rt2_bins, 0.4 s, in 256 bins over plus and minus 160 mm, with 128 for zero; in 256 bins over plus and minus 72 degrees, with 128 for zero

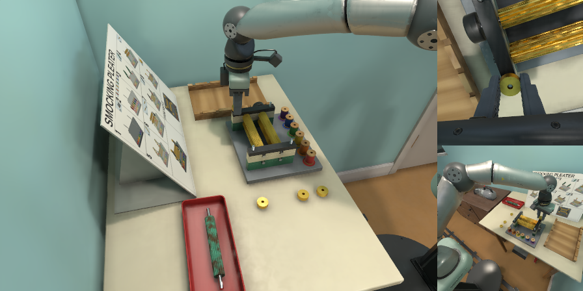R 571 -359 99, 0 0 -100, 22 98 0, 23. Camera 761 275 612, -15 -69 -71, -98 22 -1

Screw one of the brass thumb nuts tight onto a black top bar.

0 128 128 128 128 128 217 174
